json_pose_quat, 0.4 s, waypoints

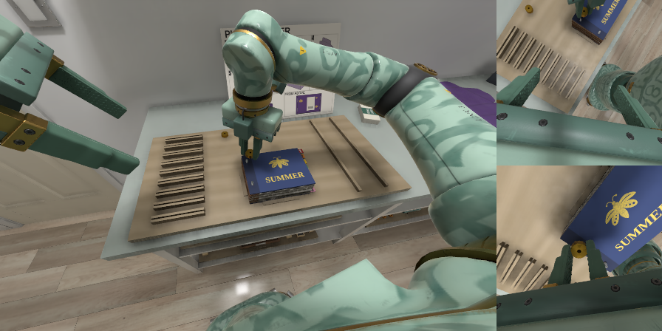R 462 -131 109, 0 2 -100, -75 -66 -1, 21. L 415 69 266, 8 -46 -88, -99 -17 0, 110. Base. Head -21 51. Camera 203 -27 403, 58 -22 -78, -36 -93 0
{"right": {"position": [0.462, -0.131, 0.109], "rotation": [0.008, -0.911, 0.413, 0.004], "gripper": 0.021}, "left": {"position": [0.415, 0.069, 0.266], "rotation": [0.154, 0.743, -0.625, 0.184], "gripper": 0.110}, "base": [0.000, 0.000, 0.000], "head": [-0.366, 0.894]}

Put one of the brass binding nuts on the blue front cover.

{"right": {"position": [0.465, -0.125, 0.104], "rotation": [0.008, -0.913, 0.409, 0.004], "gripper": 0.000}, "left": {"position": [0.415, 0.068, 0.266]}}
